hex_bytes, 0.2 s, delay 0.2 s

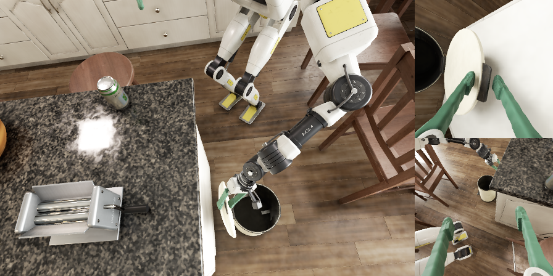R -218 478 773, 37 73 -58, -83 -1 -55, 124. L -28 961 158, -46 82 -34, -83 -53 -15, 36. Camera 1566, -10 90 43, 99 11 0

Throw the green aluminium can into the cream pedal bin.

8008008008008008000008808EC64F7F17EA82C7BF
